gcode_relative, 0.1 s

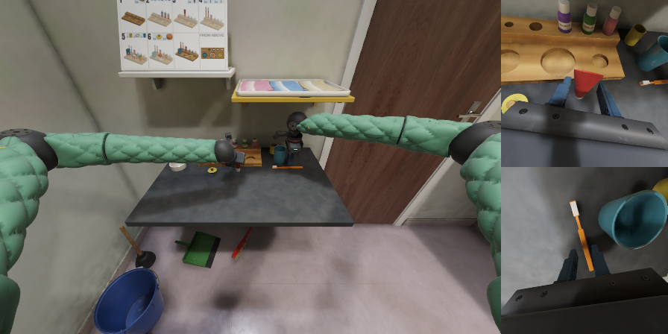R 865 -197 51, 10 1 -99, 99 0 10, 26. L 846 63 67, 74 -20 -64, -26 -96 -1, 49. Base. Head 0 34. Camera 152 -1 512, 82 0 -57, 0 -100 0

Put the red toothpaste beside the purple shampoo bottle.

T2 G91 G1 X1.2 Y0.0 Z-0.8
